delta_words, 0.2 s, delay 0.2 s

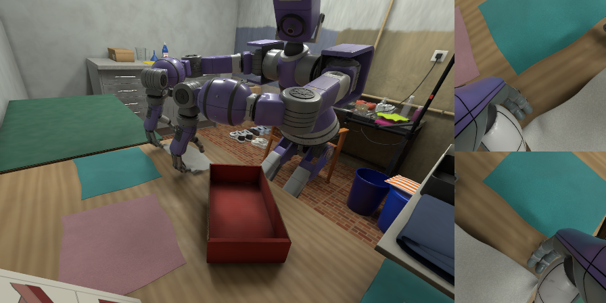R -208 354 762, 45 82 37, -60 58 -55, 61, tips 15 11 125, 22 88 125, 4 87 126, -13 83 122. L -87 355 616, 43 82 38, 65 -58 49, 68, tips 15 -9 125, 22 -93 125, 5 -91 126, -13 -85 122. Base. Camera 406, 4 46 89, 100 -8 0

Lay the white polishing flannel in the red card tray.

R left 18 up 24 away 11 tipnear 5 ccw 4 tipleft 6 close 5t500500500i499494500m500497499r500500500 L left 8 up 20 away 1 tipnear 2 cw 8 tipleft 4 close 7t500500499i499508500m500506499r500499500 B500500500
